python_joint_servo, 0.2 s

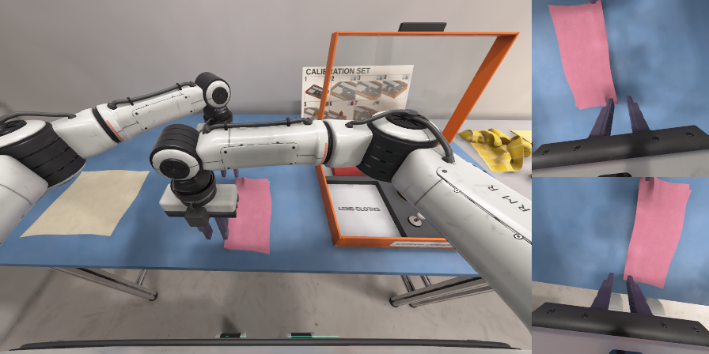R joints 87 -7 -90 89 87 -90 98, 339 120 58, 0 1 -100, -2 -100 -1, 30. L joints 84 21 -84 73 84 -92 -130, 548 115 58, 0 0 -100, 2 100 0, 30. Torso joints 349. Base. Head 0 48. Camera 149 -1 476, 67 0 -74, 0 -100 0
right.servo_j([1.511, -0.128, -1.569, 1.558, 1.511, -1.574, 1.702])
right.gripper.move(0.030)
left.servo_j([1.472, 0.375, -1.464, 1.274, 1.462, -1.613, -2.268])
left.gripper.move(0.030)
torso.move(0.349)
base.move(0.000, 0.000, 0.000)
head.move(-0.001, 0.836)

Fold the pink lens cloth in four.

right.servo_j([1.511, -0.129, -1.569, 1.555, 1.513, -1.576, 1.700])
left.servo_j([1.472, 0.374, -1.464, 1.272, 1.462, -1.614, -2.269])
